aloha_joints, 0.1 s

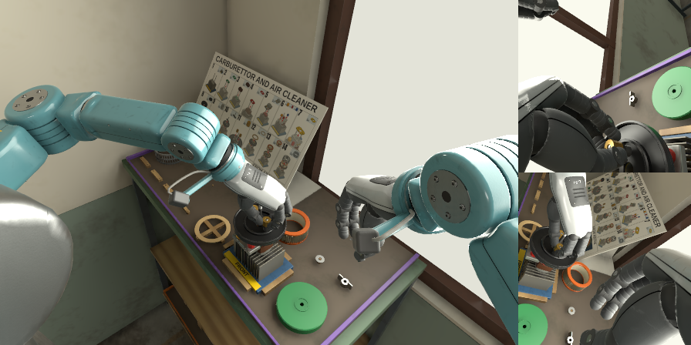R joints 142 63 -94 109 111 -76 9, 478 -238 266, 0 0 -100, 76 66 0, 22, tips 15 28 125, 24 65 125, 7 66 126. L joints 117 15 -86 96 83 -59 10, 522 -73 165, 25 3 -97, -30 95 -5, 6, tips 19 -37 123, 23 -59 125, 5 -57 125. Torso joints 197. Base. Camera 160 -263 620, 67 38 -64, 52 -85 4
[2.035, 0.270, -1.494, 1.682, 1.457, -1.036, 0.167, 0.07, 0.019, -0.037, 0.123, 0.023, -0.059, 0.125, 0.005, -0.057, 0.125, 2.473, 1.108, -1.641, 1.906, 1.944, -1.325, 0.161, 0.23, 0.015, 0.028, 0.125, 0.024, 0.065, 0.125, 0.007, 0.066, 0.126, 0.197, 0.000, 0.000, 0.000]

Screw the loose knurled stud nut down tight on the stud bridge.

[2.044, 0.236, -1.498, 1.713, 1.317, -1.122, 0.433, 0.09, 0.017, -0.035, 0.123, 0.023, -0.060, 0.125, 0.005, -0.059, 0.124, 2.471, 1.109, -1.642, 1.906, 1.944, -1.323, 0.160, 0.24, 0.015, 0.028, 0.125, 0.024, 0.065, 0.125, 0.007, 0.066, 0.126, 0.198, 0.000, 0.000, 0.000]
